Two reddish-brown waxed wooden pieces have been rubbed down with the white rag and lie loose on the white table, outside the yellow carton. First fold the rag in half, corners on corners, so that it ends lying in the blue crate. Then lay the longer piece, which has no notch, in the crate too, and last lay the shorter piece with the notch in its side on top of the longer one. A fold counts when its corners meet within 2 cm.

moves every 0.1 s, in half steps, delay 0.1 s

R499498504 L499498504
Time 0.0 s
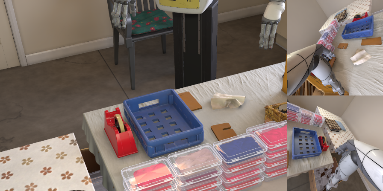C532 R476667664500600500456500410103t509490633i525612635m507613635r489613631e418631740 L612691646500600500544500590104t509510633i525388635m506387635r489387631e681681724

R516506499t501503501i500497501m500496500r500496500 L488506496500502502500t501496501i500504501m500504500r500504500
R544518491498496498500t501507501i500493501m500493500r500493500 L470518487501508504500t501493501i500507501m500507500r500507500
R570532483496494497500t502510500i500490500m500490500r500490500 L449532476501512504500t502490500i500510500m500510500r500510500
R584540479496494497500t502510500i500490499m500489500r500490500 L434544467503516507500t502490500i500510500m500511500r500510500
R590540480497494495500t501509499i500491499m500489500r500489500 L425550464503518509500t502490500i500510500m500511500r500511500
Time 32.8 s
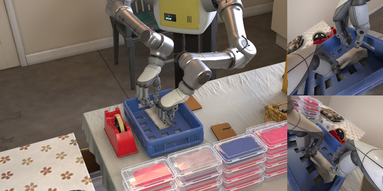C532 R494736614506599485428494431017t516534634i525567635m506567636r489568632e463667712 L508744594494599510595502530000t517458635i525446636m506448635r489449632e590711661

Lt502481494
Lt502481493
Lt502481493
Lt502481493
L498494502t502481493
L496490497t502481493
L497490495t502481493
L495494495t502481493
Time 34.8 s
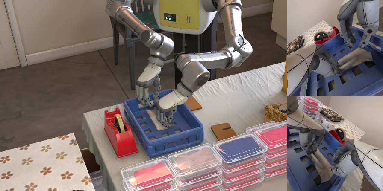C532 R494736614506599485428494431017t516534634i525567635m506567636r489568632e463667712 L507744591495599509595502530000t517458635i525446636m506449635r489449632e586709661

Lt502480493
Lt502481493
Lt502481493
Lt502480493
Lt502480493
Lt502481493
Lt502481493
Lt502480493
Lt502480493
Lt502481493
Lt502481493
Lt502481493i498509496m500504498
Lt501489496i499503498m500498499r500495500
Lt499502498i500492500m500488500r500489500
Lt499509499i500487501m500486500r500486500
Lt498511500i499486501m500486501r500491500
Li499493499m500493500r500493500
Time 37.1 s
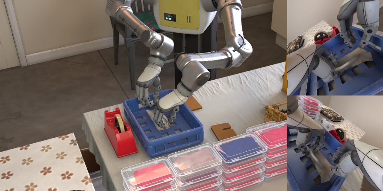C532 R494736614506599485428494431017t516534634i525567635m506567636r489568632e463667712 L507743591495599509595502530019t516467634i525432635m506432635r489432632e586709661

L498466502
L494468499
L486474496
L481478495
L486488498
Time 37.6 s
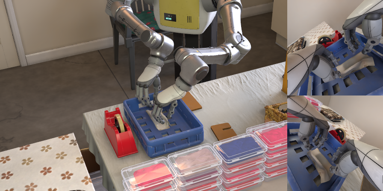C532 R494736614506599485428494431017t516534634i525567635m506567636r489568632e463667712 L504737590495599509595502530019t516467634i525432635m506432635r489432632e582704660

hold
hold
hold
hold
R499474504 L499476504t499504500i500496500m500496500r500495500
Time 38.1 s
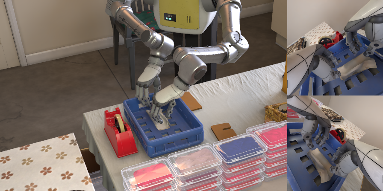C532 R494736614506599485428494431017t516534634i525567635m506567636r489568632e464667712 L504736590495599509595502530019t516467634i525432635m506432635r489432632e581703660

R497448508 L501454506t499508500i500492500m500492500r500492500
R493430519 L509438520t498510500i500489500m500490500r500489500
R486428536502498500500 L517442535t498511500i500489500m500489500r500489500
R478434561504492501500 L531462558498498498500t498511500i500489500m500489500r500489500
R469442580506484503500 L544486578496498497500t498511500i500489500m500489500r500489500
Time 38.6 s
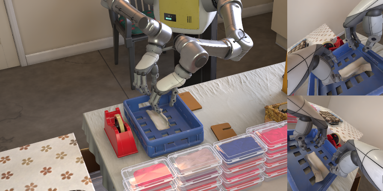C532 R491721621505599486429493429017t516534634i525567635m506567636r489568632e456656717 L507724596495600508595502531047t513480634i525418635m506417635r489417632e590702659

R465448594508482503500 L551500589494500497500t498511500i500489500m500489500r500489500
R464450600510482504500e417462554 L552506591496500497500t498511500i500489500m500489500r500489500e592536519
R464452602510484504500 L552508591496500497500t498511499i500489500m500489500r500489500
R462452601510484504500 L552508591496500497500t498510499i500490500m500490500r500490500
R464452600510484504500 L552508591498500498500t499507500i500494500
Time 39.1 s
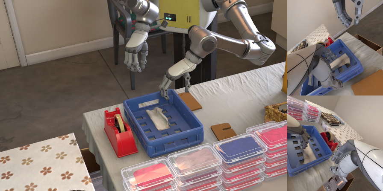C532 R481707648503600492443495418017t516534634i525567635m506567636r489568632e434643732 L522726621497600501595502532084t511499633i525398635m506399635r489398632e615712665

R464452600510484504500 L551508589498500498500
R462452599510484504500 L544506578498500498500
R462452597510484504500 L535504562
R468458588510486504500 L519502535500500498500
R475468571508488503500 L506502513
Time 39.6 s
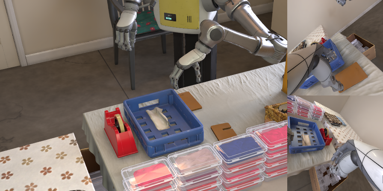C532 R473696670500600498453498412017t516534634i525567635m506567636r489568632e419635752 L531727636498600499595502532088t510501634i525397635m506397635r489396632e630715671

R483480542
hold
hold
hold
hold
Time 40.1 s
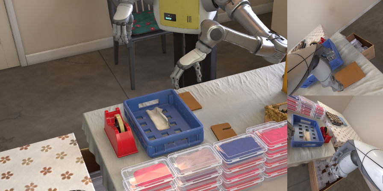C532 R471694675500600500456500410017t516534634i525567635m506567636r489568632e416634756 L531727636499600499595501532088t510501634i525397635m506397635r489396632e630715671

hold
Li500499500m500501500
Lt500502500i498497500m499513499r500508500
Lt499505500i495494500m499542481r499533492
Lt499507499i493493499m500549461r499555468
Lt499506499i494494499m501538454r500547449
Lm501515469r501524451
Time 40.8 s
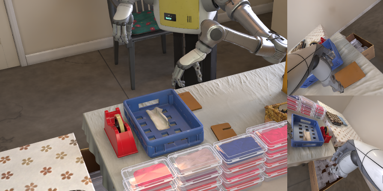C532 R471694675500600500456500410017t516534634i525567635m506567636r489568632e416634756 L531727636499600499595501532074t509507634i519390635m505445606r488444611e630715671

Lr501505473
Lt500501500m500501493r501501491
Lm500500495r500500497
L499502504t501494501i500504501
L501508504t501493501i500507501r500500499
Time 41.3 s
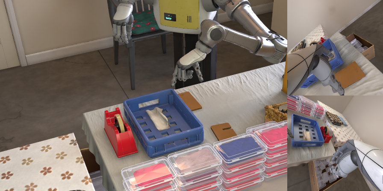C532 R471694675500600500456500410017t516534634i525567635m506567636r489568632e417634756 L531727636499600499595501532074t509510633i517388634m506453581r489457572e630715671

L503514505t501494500i500508501
L503514505t501496500i500506500
L501522504t501496500
L499534504t500493501i500507501m500500499r500500499
L500548502t500499500i499501500m501500500
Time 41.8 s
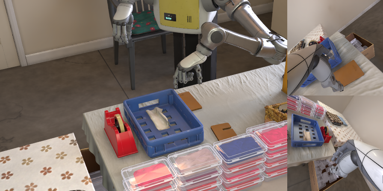C532 R471694675500600500456500410017t516534634i525567635m506567636r489568632e416634756 L531734636499600499595501532057t510499634i517399636m506453580r489457572e631718673

L500556502
L500556502t500502499
L499552504i500499500r500500501
L500540502m499500500
L500530502
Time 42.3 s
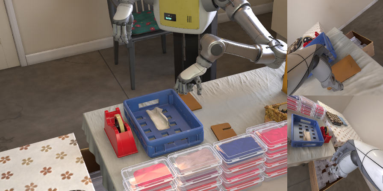C532 R471694675500600500456500410017t516534634i525567635m506567636r489568632e416634756 L531747636499600500595501532058t510500633i516399635m507453580r489457571e632725677

L500522502
L499520504
L500514502
L500514502t500499501
hold
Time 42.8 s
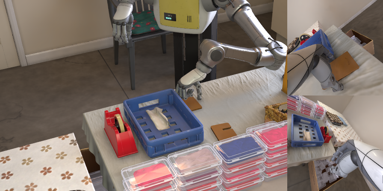C532 R471693676500600500456500410017t516534634i525567635m506567636r489568632e416634756 L531750636499600499595501532058t510500633i516399636m506453580r489457572e632727678

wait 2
Lt501496500i501502500
L502516502t501493500i500504500
Lt501490500
Lt501493500i500506500
hold
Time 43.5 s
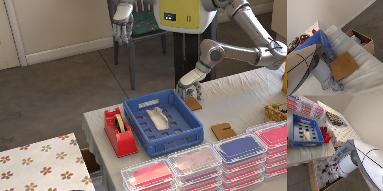C532 R471694676500600500456500410017t516534634i525567635m506567636r489568632e416635756 L531750636500600499595501532058t510500633i516400635m506453580r489457572e632727677

Lt501493501
Lt501491501i500509501
L502514502t502488501i501512501
Lt502486501i500515501
L502512502
L502510502i501512500
L502508502t502487500i501504500
L502504502t500496500i501500500
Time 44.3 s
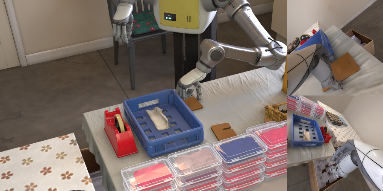C532 R471694676500600500456500410017t516534634i525567635m506567636r489568632e416635756 L531750636499600499595501532050t511497634i515408635m506453580r489457572e632727678

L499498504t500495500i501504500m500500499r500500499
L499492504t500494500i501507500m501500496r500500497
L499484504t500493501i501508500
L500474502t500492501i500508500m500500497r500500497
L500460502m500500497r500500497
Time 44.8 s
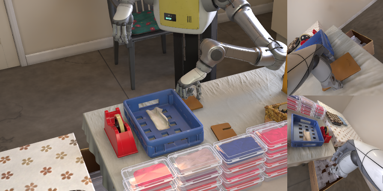C532 R471694675500600500456500410017t516534634i525567635m506567636r489568632e416634756 L531748636499600499595501532049t511496634i516408635m507453576r489457569e632726677

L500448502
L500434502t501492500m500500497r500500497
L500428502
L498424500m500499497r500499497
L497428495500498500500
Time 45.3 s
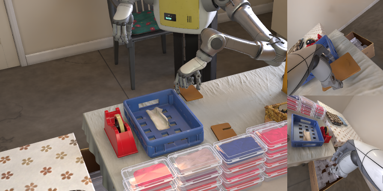C532 R471694675500600500456500410017t516534634i525567635m506567636r489568632e416634756 L531732636499600499595502532048t511495634i516408635m507453572r489456564e631717673

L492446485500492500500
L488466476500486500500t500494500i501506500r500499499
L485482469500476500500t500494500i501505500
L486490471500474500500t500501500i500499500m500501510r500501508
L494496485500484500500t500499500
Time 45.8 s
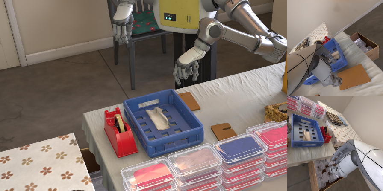C532 R471694675500600500456500410017t516534634i525567635m506567636r489568632e417634756 L529723630499600500590501544032t513484634i517419635m507452571r489455563e626712669

Lt500499500
hold
L499498504500502500500t500502500i500496500
L501502508500508500500t499506500i500492500
L504506515500514500500t499509500i500490500
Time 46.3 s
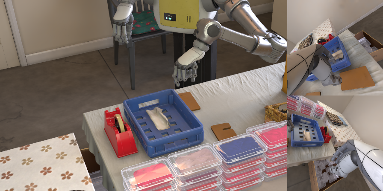C532 R471694675500600500456500410017t516534634i525567635m506567636r489568632e416634756 L529723629499600500589501546038t512486634i516412635m507453581r489456571e626712669

L505510519500516500500t498511500i500489500
L503510519500516500500t498510499i500490500
L503510517500516500500
L505510517500516500500
L505510517500516500500
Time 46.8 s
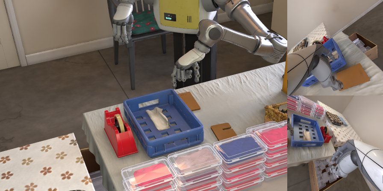C532 R471694675500600500456500410017t516534634i525567635m506567636r489568632e416634756 L530726633499600500594501534057t511499634i516399635m507453581r489456571e628713670

L503510517500516500500
L502518512500512500500
L501528508500506500500
L501538506
L499546504
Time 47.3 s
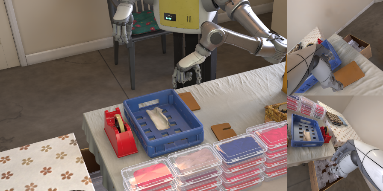C532 R471694675500600500456500410017t516534634i525567635m506567636r489568632e416634756 L530732636499600500597501524057t510499633i516399636m507453581r489456571e630717672

L500552502
L500550502
L500548502
L500544502
L500534502
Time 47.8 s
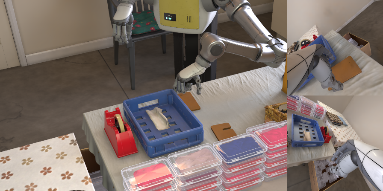C532 R471694675500600500456500410017t516534634i525567635m506567636r489568632e416634756 L531745636499600500597501524057t510499633i516399636m507453581r489456571e631723676

L499524504
L500520502
L498518502
Li500498499
L500508502500502500500
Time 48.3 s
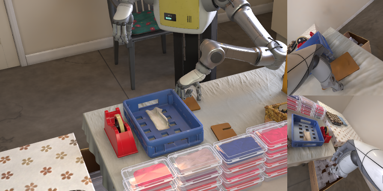C532 R471693676500600500456500410017t516534634i525567635m506567636r489568632e416634756 L530750636499600500597501524058t510500633i516399636m507453581r489456571e631726677

Lt500499501i500498500
Li500498500
Lt501495500i500504500
L500510502t501495500i500505500
Li500506500
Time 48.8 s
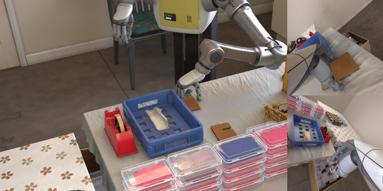C532 R471694676500600500456500410017t516534634i525567635m506567636r489568632e416635756 L530750636499600499597501524058t510500633i516399635m507453581r489456571e631725676

Lt501493501i500507501
Li500508501
hold
L502510502i501507500
hold
L502506502
L502504502t500494501i500505501m500500499
Lt501488501i501511501m500500497r500500498
L500504502t501483500i501516500m500500496r500500497
L500504502t501483500i501516500r500500497
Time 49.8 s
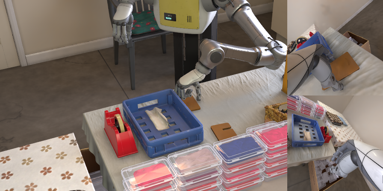C532 R471694675500600500456500410017t516534634i525567635m506567636r489568632e416635756 L530750636499600500597501524051t511497634i516407635m507453579r489456570e631725676

Lt501483500i501515499m500500497r500500497
Lt501483500i501515499m500500497r500500497
Lt501483500m500500497r500500497
L500506502t501485500i501513500m500500497r500499497
L500510502t501487500i501511500m500500497r500499497
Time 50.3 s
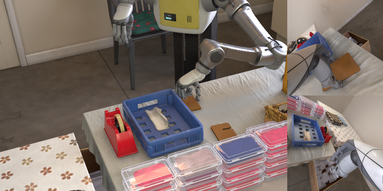C532 R471694676500600500456500410017t516534634i525567635m506567636r489568632e416634756 L530750636499600500597501524048t511495634i516409635m507453574r489456565e631725676

L500514502t500489500i500509500m500500497r500499497
Lt500489500i500508500m500500497r500499497
Lt500490500m500499497r500499498
L502512502t500490500i500507500r500499499
L502508502t500491500
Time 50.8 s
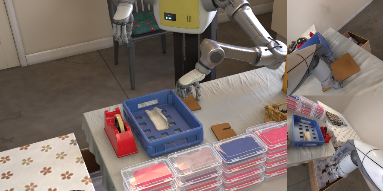C532 R471694676500600500456500410017t516534634i525567635m506567636r489568632e416635756 L530750636499600499597501523049t511495634i516409635m507452568r489454560e631725676

L502506502t500491500r500500501
L500500502t500491501m500500501
L500494502t500491501i501506500
L500488502t500491501
L500480502t500492500m500500501r500500501
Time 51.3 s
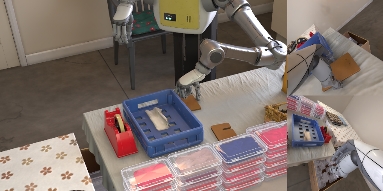C532 R471694675500600500456500410017t516534634i525567635m506567636r489568632e416635756 L530750636499600500597501524049t511495634i517408636m507452569r489454561e631725676

L501472504t500492500i500507500
L501460504t500492500
L500446502t500492500
L498434502
L498428502t500493500
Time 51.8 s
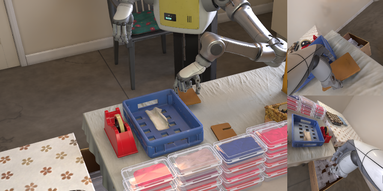C532 R471694675500600500456500410017t516534634i525567635m506567636r489568632e416634756 L530738636499600500597501524049t511495634i516408636m507452570r489454562e631719673

L498426498
L497432493500498500500
L492448485500492500500t500492500
L489466478500486500500t500492500
L486482471500476500500t500493500
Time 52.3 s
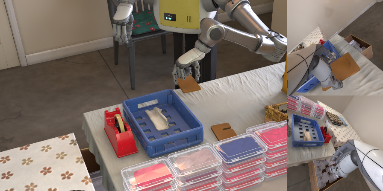C532 R471694675500600500456500410017t516534634i525567635m506567636r489568632e416634756 L529724633499600500596501529049t511495634i516408636m507452570r489454562e627711669

L485490467500466500500t500493500
L484494461500462500500t500493500
L481496454498460500500t500492500
L477498452498460500500t500492500
L477500452498462500500t500493500
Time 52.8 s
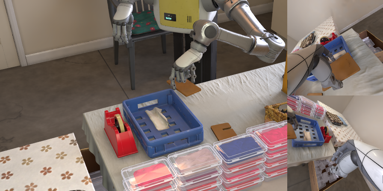C532 R471694675500600500456500410017t516534634i525567635m506567636r489568632e417634756 L525723621499600500581501558049t511495634i516408636m507452570r489454562e619710666

L479498452498462500500t500493500
L482498459498466500500t500493500
L489498478496480499500t500492500
L495498493496492499500t500492500
Lt500493500
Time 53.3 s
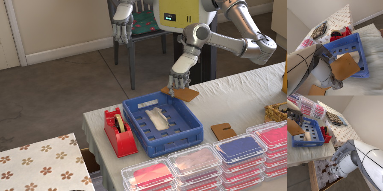C532 R471694675500600500456500410017t516534634i525567635m506567636r489568632e416634756 L521723613499600499566501575049t511495634i516408636m507452570r489454562e612710664

Lt500493500
Lt500493500
Lt500492500
Lt500492501
L502500502t500493501
Lt500493500
Lt500492500
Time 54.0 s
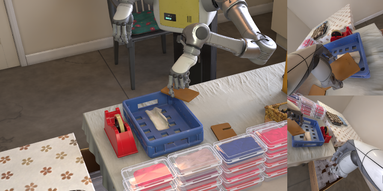C532 R471694675500600500456500410017t516534634i525567635m506567636r489568632e416634756 L521723613500600499566501575049t511495634i516408636m507452570r489454562e612711664

Lt500492500
Lt500493500
L494496489500490500500t500493500
L485496467500474500500t500493500
L479498454500464500500t500492500
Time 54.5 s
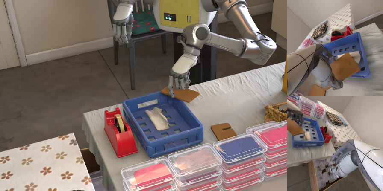C532 R471694675500600500456500410017t516534634i525567635m506567636r489568632e416634756 L520723611499600499562501578049t511495634i516408636m507452570r489454562e609710663

L477498452500462500500t500492500
L479496452498460500500t500493500
L481496452498460500500t499493500
L479498452498462500500t499493500
L480498450498462500500t499492500
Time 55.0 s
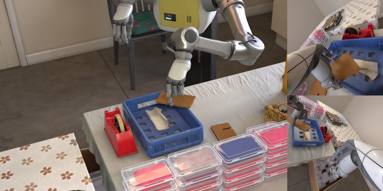C532 R471694675500600500456500410017t516534634i525567635m506567636r489568632e417634756 L515723596500600500528500596049t511495634i516408636m507452570r489454562e594708660

L479496452496460499500t499492500
L479496452496460499500t499492500
L479496452498462500500t499493500
L479498452498462500500t499493500
L481498454498460500500t499493500
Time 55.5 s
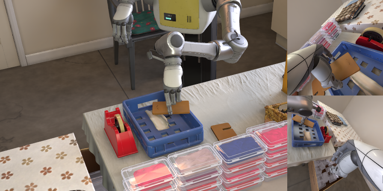C532 R471694675500600500456500410017t516534634i525567635m506567636r489568632e417634756 L510723584500600500497500600049t511495634i516408636m507452570r489454562e575701660

L482500459496460499500t499492500
L485502465496464499500t499492500
L488508474496472497500t499492500
L493522481498482500500t499493500
L494540485498492500500t499493500
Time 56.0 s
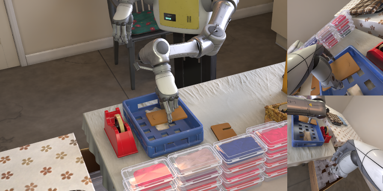C532 R470694675500600500456500410017t516534634i525567635m506567636r489568632e417634756 L505725574501600500468500595049t511495634i516408636m507452570r489454562e555693665

L498556489t499493500
L500564498t499492500
L504562503t499492500
L503554505t499492500
L501538504t499493500
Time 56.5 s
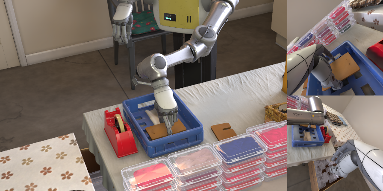C532 R471694675500600500456500410017t516534634i525567635m506567636r489568632e416634756 L505740572501600499466501594049t511495634i516408636m507452570r489454562e551699667

L503528505t499493500
L503518505t499492500
L503516507t499492500
L503510507t499492500
Lt499493500
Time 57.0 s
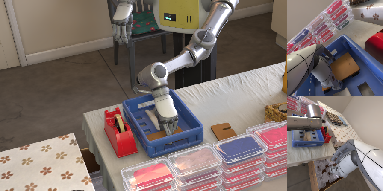C532 R470694675500600500456500410017t516534634i525567635m506567636r489568632e416634756 L505747572501600499466501594049t511495634i516408636m507452570r489454562e551702668

Lt499493500
Lt499492500
Lt499492500
Lt499492500
Lt499492500
L505496507t499493500
Lt499493500
Lt499492500
L503496505t499492500
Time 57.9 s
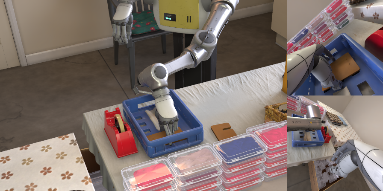C532 R471694675500600500456500410017t516534634i525567635m506567636r489568632e416634756 L505747572501600499466501594049t511495634i516408636m507452570r489454562e552703668

Lt499492500
Lt499494500i500506500
L503498505t500498500i500502500
Lt500501500i500499500
hold
L503494505t500501500i500499500
L503472505t500501500i500499500
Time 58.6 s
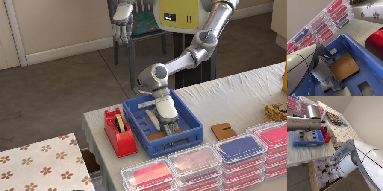C532 R470694675500600500456500410017t516534634i525567635m506567636r489568632e416634756 L505747572501600499466501594051t511496634i516407636m507452570r489454562e552703667

L503446505t499503500i500497500
L503424505t499504500i500493500m500501503r500501503e495458493
L503418505t500502500m500501506r500501505e495452495
L509418506m500501508r500502507
L515430506500502500500t500499500m500500506
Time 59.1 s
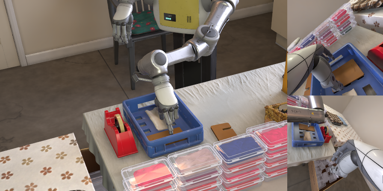C532 R470694676500600500456500410017t516534634i525567635m506567636r489568632e416634756 L506729572501600499466501594057t510499634i516400636m507453576r489456567e554694665

L521454505500512500500m500500504r500501503
L528476504502524500500r500500502
L534492505502532500500
L538494506500538500500
L541500507500540500500
